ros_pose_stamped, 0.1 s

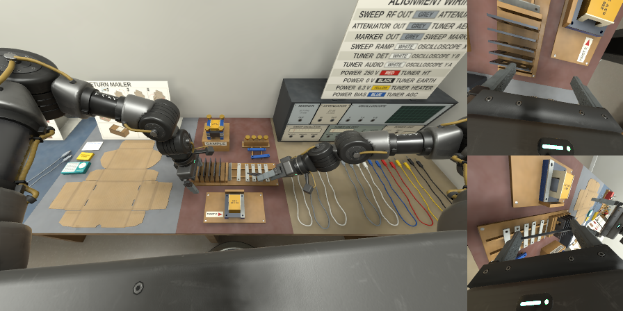R 399 -158 126, 6 73 -68, -33 66 68, 95. L 424 114 125, -1 -13 -99, -100 8 0, 110. Base. Head -4 54. Camera 123 -5 670, 58 -5 -81, -8 -100 0
right_pose: {position: {x: 0.3989, y: -0.1583, z: 0.1258}, orientation: {x: -0.141, y: 0.905, z: 0.390, w: 0.095}}
right_gripper: {position: 0.0954}
left_pose: {position: {x: 0.4245, y: 0.1139, z: 0.1249}, orientation: {x: 0.679, y: -0.731, z: 0.045, w: 0.051}}
left_gripper: {position: 0.1100}
base: {forward: 0.0000, left: 0.0000, turn_left: 0.000}
head: {pan: -0.077, tilt: 0.944}

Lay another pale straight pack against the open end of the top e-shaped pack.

right_pose: {position: {x: 0.3686, y: -0.1612, z: 0.1055}, orientation: {x: -0.328, y: 0.843, z: 0.383, w: 0.189}}
right_gripper: {position: 0.0839}
left_pose: {position: {x: 0.4512, y: 0.0628, z: 0.1262}, orientation: {x: 0.680, y: -0.733, z: 0.014, w: 0.014}}
